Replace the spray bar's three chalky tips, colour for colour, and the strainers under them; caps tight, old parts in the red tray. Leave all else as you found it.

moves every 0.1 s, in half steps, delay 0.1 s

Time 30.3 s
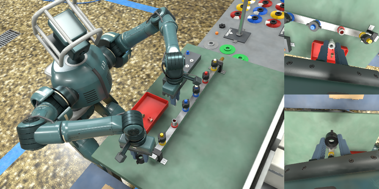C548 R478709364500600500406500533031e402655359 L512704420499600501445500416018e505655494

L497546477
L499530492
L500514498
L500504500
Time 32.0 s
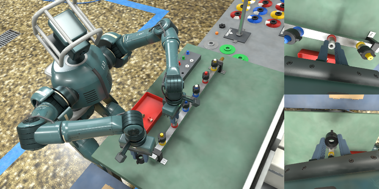C548 R478709364500600500406500533031e402655359 L511723414500600500445500417018e508662488

L500502500500500500507
hold
hold
L500498500500500500503
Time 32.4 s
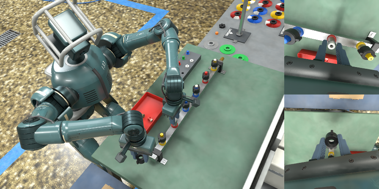C548 R478709364500600500406500533031e402655359 L511723414500600500445500416025e508663488

L500486500
L502472502
L501456510e491476511
L503444525
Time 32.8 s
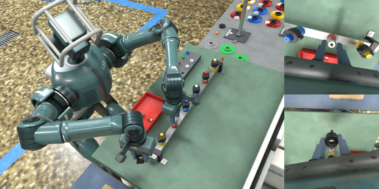C548 R478709364500600500406500533031e402655359 L512720414500600500445500417028e507662488

L507454555
L512476584
L513494600
L513506604e511500602
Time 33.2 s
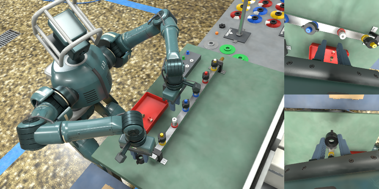C548 R478709364500600500406500533031e402655359 L513711425500600500445500416028e508657500

L513514602e505506601
L513516602e503516601
L513518604e499524601
L513518604e493530600
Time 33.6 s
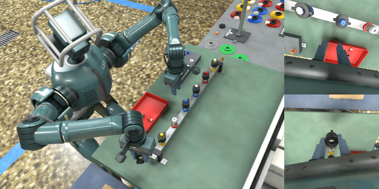C548 R478709364500600500406500533031e402655359 L516713448500600499445499417028e510659523

L513516602e490536597
L515516603e484542595
L513518602e478550594
L513518604e473558589
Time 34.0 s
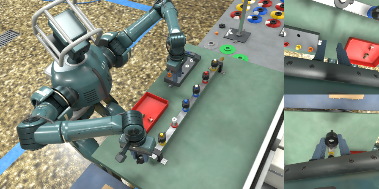C548 R478709364500600500406500533031e402654359 L518717471500600499445499417028e507667545

L513516604e467564585
L513518602e464572578
L513518602e461576568
L514518599
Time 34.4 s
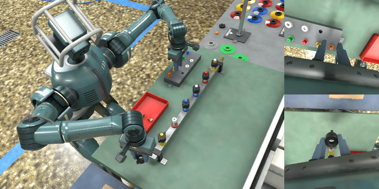C548 R478709364500600500406500533031e402655359 L521721494500600499445499417028e500681564

L513520586
L511520570
L506518545
L503516523
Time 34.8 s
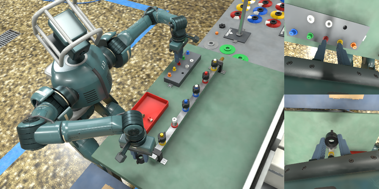C548 R478709364500600500406500533031e402655359 L523726513500600499445499417028e492697575

L503508508
hold
hold
L500500500
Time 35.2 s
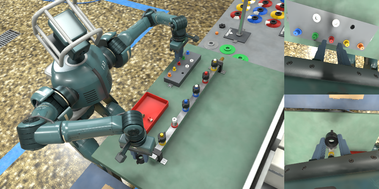C548 R478709364500600500406500533031e402655359 L524728516500600500445500417028e490700577

hold
L500508502
L500516502
L500528500
L500534500
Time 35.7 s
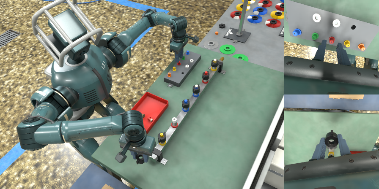C548 R478709364500600500406500533031e402655359 L524730516500600500445500417028e489701577

L500528500
L500518500
hold
L500502500
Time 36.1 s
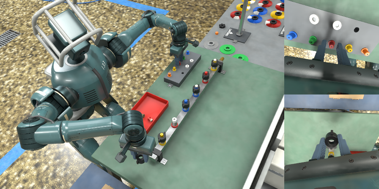C548 R478709364500600500406500533031e402655359 L524735516500600500445500417028e488703578

L500500500500500500481
hold
hold
hold
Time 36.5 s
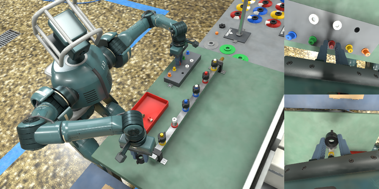C548 R478709364500600500406500533031e402655359 L524736516500600500445500417016e488703578

hold
hold
L500488500500500500497
L500472498
L498450484
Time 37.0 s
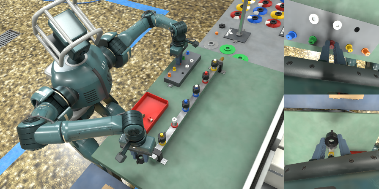C548 R478709364500600500406500533031e402655359 L524735516500600500445500417012e488703578

L495438463
L492442436
L489452414
L486466401
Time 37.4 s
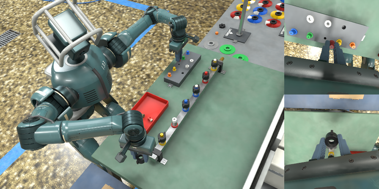C548 R478709364500600500406500533031e402655359 L523723508500600500445500417012e495693572

L487476396e541420431
L487480396
L487482396
L487484394
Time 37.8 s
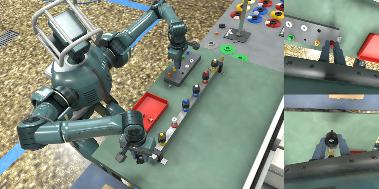C548 R478709364500600500406500533031e402655359 L520716486500600501445500417012e504675557

L487484394e522446408
L487482396e514450405
L487482396e510460405
L487484396e506468402
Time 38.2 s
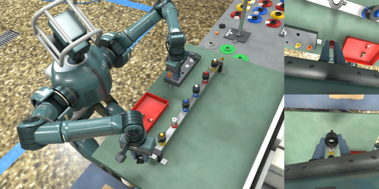C548 R478709364500600500406500533031e402655359 L517712463499600501445500416012e509663536

L487482396
L487484396
L485486395
L487492396
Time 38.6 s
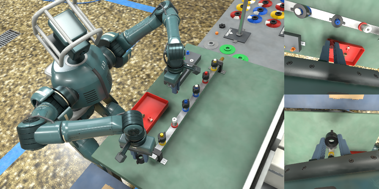C548 R478709364500600500406500533031e402655359 L514709439499600501445500416012e510658513

L488500400e480496403
L490516416
L492528438
L498530467
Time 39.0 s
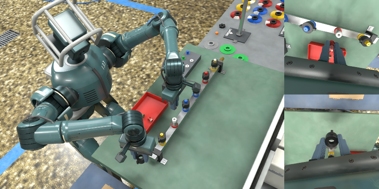C548 R478709364500600500406500533031e402654359 L511709418499600501445500416012e506657492

L500524488
L500514498
hold
hold
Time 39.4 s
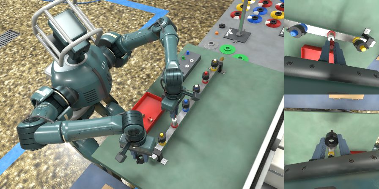C548 R478709364500600500406500533031e402654359 L511714413499600500445500417012e506660488

L502504502
L504512502
L502518502
L500520500
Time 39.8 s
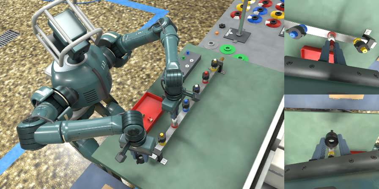C548 R478709364500600500406500533031e402654359 L511716414500600500445500416012e507661488

L500518500
L502514500
hold
hold
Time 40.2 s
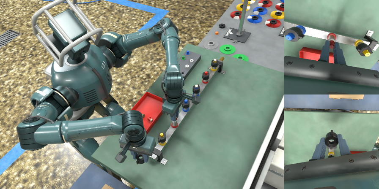C548 R478709364500600500406500533031e402654359 L511719414500600500445500416012e508662488

L500500500500500500508
hold
hold
hold
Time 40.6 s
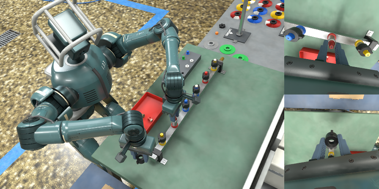C548 R478709364500600500406500533031e402654359 L511719414500600500445500416020e508662488

L500498500500500500514
L500488500
R502500502 L500476500
R507500511 L502464502
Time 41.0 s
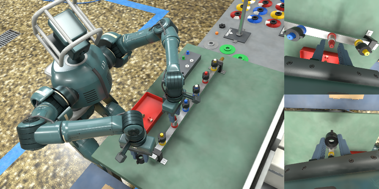C548 R478709364500600500406500533031e402654359 L511717414499600500445500416034e508662488

R515502524 L507458511
R530502546 L522468535e500484532
R546502568e550488535 L539482559
R556504584e561486544 L551490575
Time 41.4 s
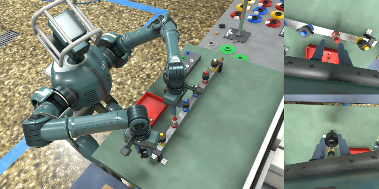C548 R483710371500600501406500533031e406654361 L515710419500600500445500416034e507659491

R559504588498500500500 L556490582
R559506590 L556490584
R559506590 L556490584
R559504590 L558490584
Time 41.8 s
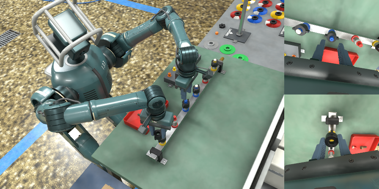C548 R496711391500600500406500533031e421652372 L527708437499600500445500416034e511659508

R557506588e560508564 L556490584e502508567
R551504577e552508563 L556490584e498506562
R540504564 L556490584e498512560
R529502542 L556492582e497514554
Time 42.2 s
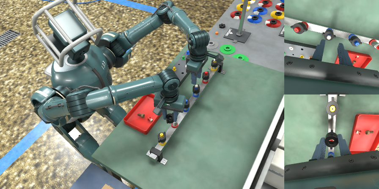C548 R508712409500600500406500533031e434654385 L539706456499600500445499417034e512662523

R517502524 L554494579500500498500
R509502511 L546496570
L537500555
R500500500 L526506536
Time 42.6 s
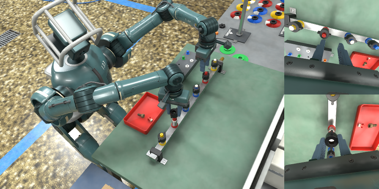C548 R511712414500600500406500533031e439656391 L550705472500600499445500417034e511665534

L514510520
L505506509
hold
hold
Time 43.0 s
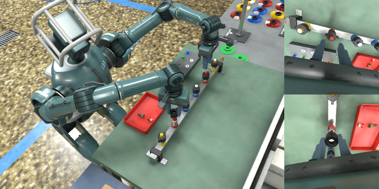C548 R511712414500600500406500533031e439656391 L553706476500600500445500417034e511667537

R500504500
R502508500
R502518500
R500524500
R498528498
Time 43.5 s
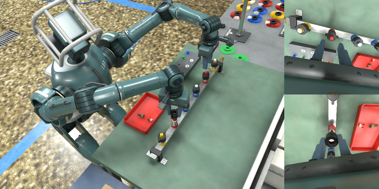C548 R511714415500600500406500533031e439657391 L553706476500600500445500417034e511667537

R500530500
R500528500
R500524500
R500516500
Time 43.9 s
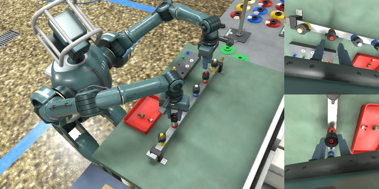C548 R511721414500600500406500533031e440659389 L553706476500600500445500417034e511667537

R500510500
hold
hold
R500506500500546500500
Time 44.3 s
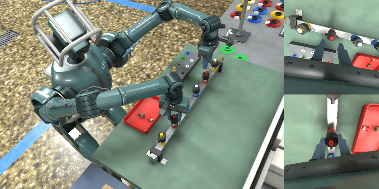C548 R511723414500600500406500533031e440659389 L553706476500600500445500417034e511667536

R500504500500590500500e496484518
R500504500500606500500
R500504500500608500500
R500502500500608498500e499490510
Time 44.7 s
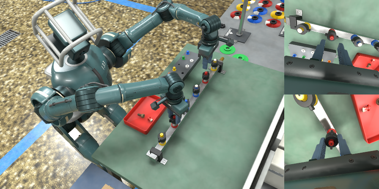C548 R511723414500600500444500583031e440657392 L553706476500600500445500416034e511667536

R500502500498602498500
R500498500500562500500
R500494500500522500500
hold
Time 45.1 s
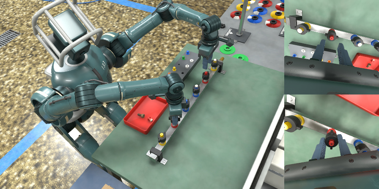C548 R511723414500600500498500600031e439655394 L553706476500600500445500417034e511667536

L500500500
hold
hold
R500494500498500500519
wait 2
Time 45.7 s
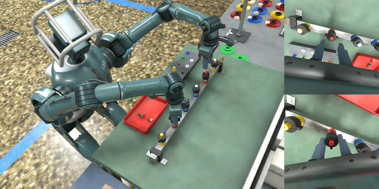C548 R511722414500600500499500600038e439655394 L553706476500600500445500417034e511667536

hold
hold
hold
R485502506500492500500
R462506513502478500500
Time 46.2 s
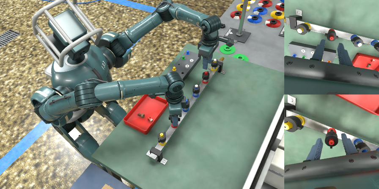C548 R511722414500600499499501600050e439655394 L553706476500600500445500417034e511667536

R451504520502468500500
R456502529500464500500
R473502535500462500500
R493500537500464500500
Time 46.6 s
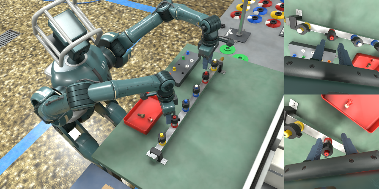C548 R502723419500600500478500597050e434650391 L553706476500600500445500417034e511667536

R512500536500464500500
R526500534500464500500
R536500521500464500500
R539500507500464500500
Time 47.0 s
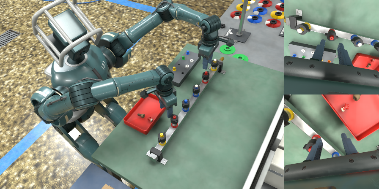C548 R504723426500600500452500587051e437653393 L553706476500600500445500417034e511667536

R537500491500464500500
R532500474500466500500
R519500460500476500500
R504500450500490500500
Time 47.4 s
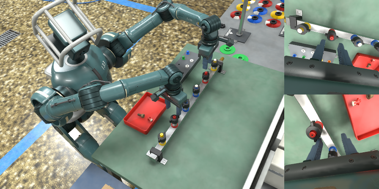C548 R511723425500600500430500571050e442659395 L553706476500600500445500417034e511667536

R486500448500498500500
R468502452
R454500466e461472461
R445500487e459468471
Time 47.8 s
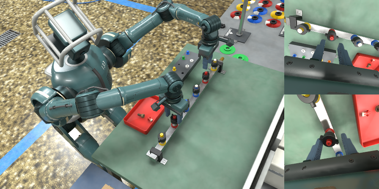C548 R509723414500600500426500567050e439659387 L553706476500600500445500417034e511667536

R452500512
R466500532
R484498546
R503498555
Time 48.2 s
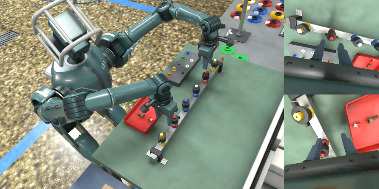C548 R499723415500600500427500568051e432653383 L553706476500600500445500417034e511667536

R526500552
R543500540
R552500521
R551500496
